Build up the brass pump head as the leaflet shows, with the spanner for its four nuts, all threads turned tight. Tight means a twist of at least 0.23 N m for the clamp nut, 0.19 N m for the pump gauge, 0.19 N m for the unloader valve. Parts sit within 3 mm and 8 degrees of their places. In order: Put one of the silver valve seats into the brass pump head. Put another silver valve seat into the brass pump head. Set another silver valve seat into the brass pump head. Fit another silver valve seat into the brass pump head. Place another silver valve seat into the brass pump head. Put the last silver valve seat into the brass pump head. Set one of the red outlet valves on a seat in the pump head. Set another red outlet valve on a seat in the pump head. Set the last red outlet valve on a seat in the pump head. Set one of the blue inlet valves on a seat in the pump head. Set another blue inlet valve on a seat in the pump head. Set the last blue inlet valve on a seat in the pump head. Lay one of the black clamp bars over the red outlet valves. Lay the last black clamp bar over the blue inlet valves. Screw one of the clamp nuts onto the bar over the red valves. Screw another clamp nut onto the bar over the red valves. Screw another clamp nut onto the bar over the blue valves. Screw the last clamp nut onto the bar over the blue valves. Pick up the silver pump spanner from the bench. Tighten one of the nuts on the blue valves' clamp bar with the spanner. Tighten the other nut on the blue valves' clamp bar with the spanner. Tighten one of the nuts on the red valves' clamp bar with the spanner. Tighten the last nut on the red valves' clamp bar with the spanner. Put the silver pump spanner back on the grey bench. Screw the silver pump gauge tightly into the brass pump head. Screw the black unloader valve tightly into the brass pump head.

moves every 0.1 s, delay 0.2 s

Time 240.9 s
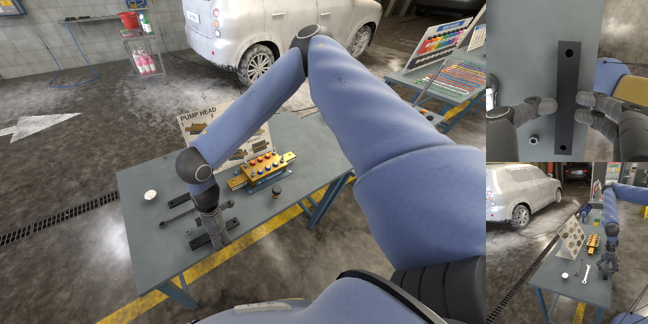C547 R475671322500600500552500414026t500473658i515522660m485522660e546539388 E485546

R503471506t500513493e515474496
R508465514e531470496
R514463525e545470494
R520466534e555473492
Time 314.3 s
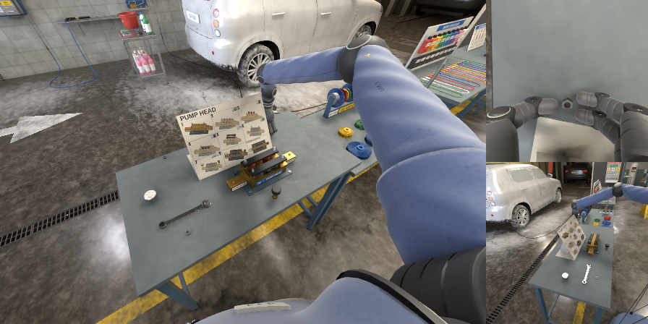C547 R530673474496600497564500423028t500474659i515524660m485524660e581545386 E485546

Rt500504500i500495500m500495500
R499498498t500503500i500495500m500495500
Rt500503500i500495500m500495500
Rt500503499i500495500m500495499
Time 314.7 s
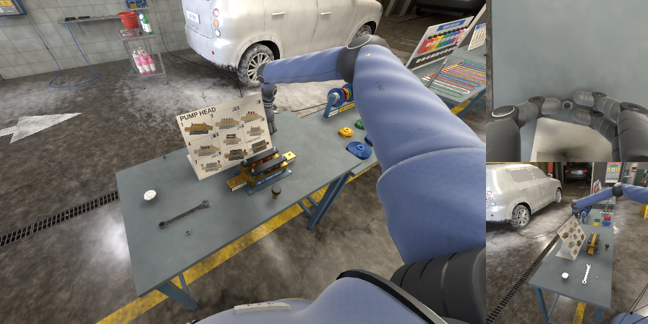C547 R530673474496600496564500423018t500479659i515519660m485519660e581545386 E485546

Rt500504500i500495501m500495500
Rt500504500i500495500m500495500
Rt500504500i500495500m500495500
Rt500499500i500495500m500495500
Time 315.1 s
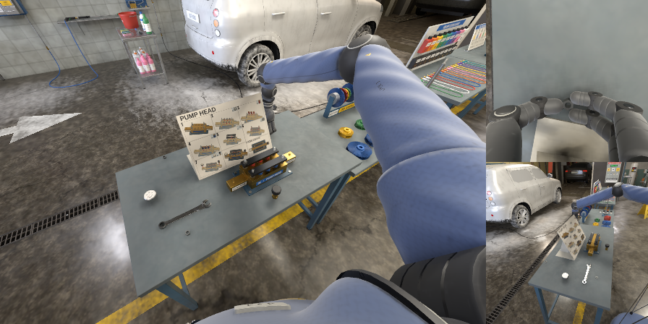C547 R530673474496600496564500423009t500483659i515514660m485514660e581545385 E485546

Rt500501499i500499499m500499499
Rt500503497i500498498m500499498
Rt500506497i500498498m500498498
Ri500497498
Rm500496498
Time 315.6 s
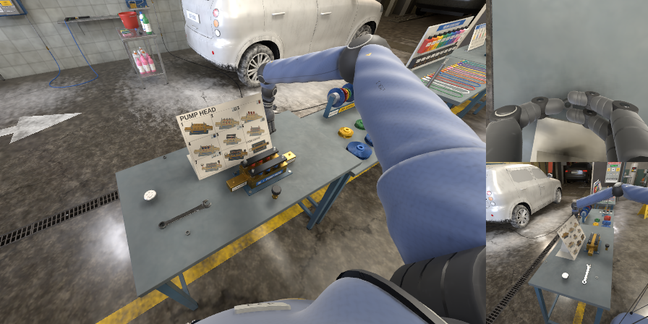C547 R530673474496600496564500423004t500484659i515511660m485510660e581545385 E485546

hold
Ri500496498
hold
R500498499
